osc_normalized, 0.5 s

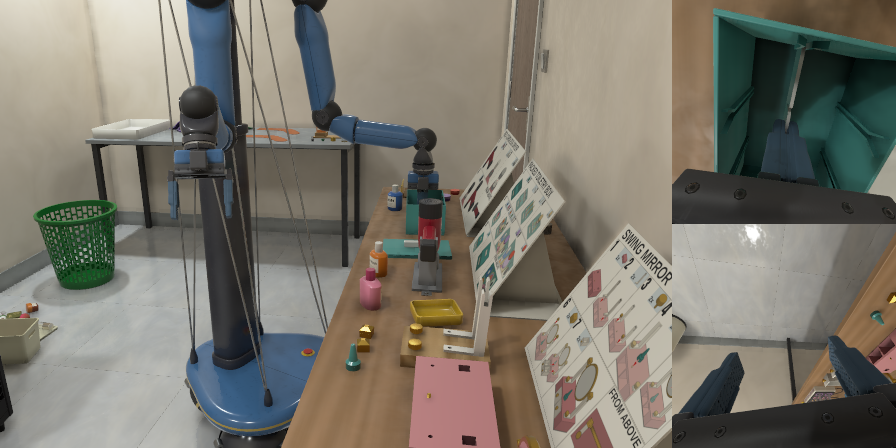R 326 -527 1012, 27 -34 -90, 76 65 -2, 94. L 428 313 813, 0 0 -100, 90 43 0, 2. Base. Camera 1126 -1280 1336, -51 80 -31, 84 54 -1

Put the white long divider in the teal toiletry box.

[0.000, 0.000, 0.000, 0.000, 0.000, 0.000, -1.00, 0.000, 0.000, -0.049, 0.003, -0.004, 0.000, 0.71, 0.000, 0.000, 0.000]
